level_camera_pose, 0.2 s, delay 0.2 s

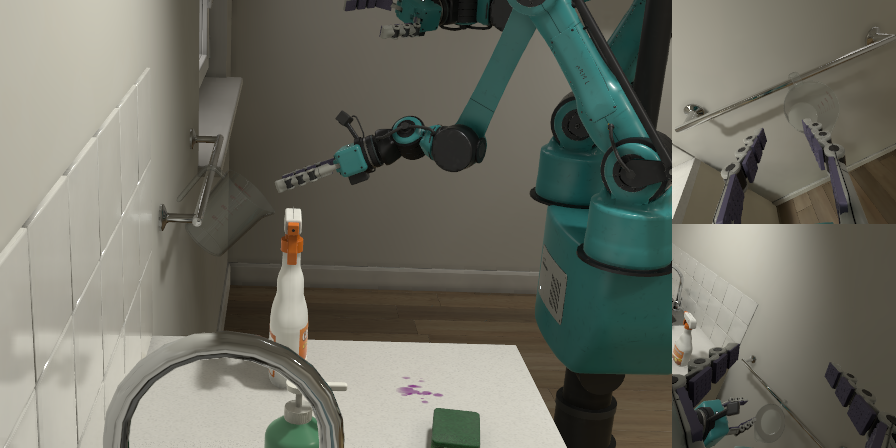R 63 229 1918, -83 7 -55, -55 -28 79, 116. L -64 544 1858, -90 41 11, 16 9 98, 56. Camera 720, 2 32 95, 100 -5 0
R516557729417507445445472579116 L484636715410541511516509598056

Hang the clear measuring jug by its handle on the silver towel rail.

L493633712410541511516509598056
